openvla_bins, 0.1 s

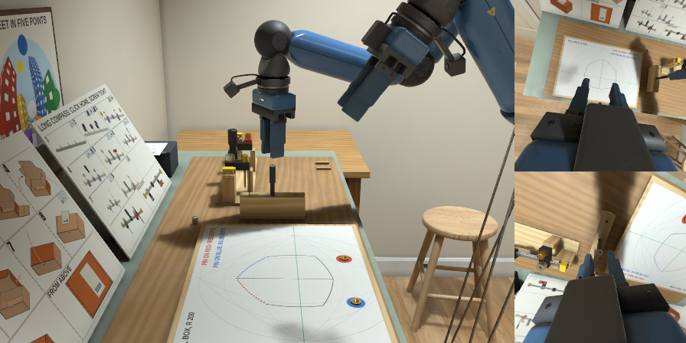R 32 -46 1103, 0 95 32, 47 28 -83, 28. L 137 -95 759, -58 76 28, 2 -32 95, 40. Base. Camera 475, -1 -95 -32

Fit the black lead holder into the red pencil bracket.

128 130 129 128 128 128 75 128 128 128 128 128 128 108 128 128 128
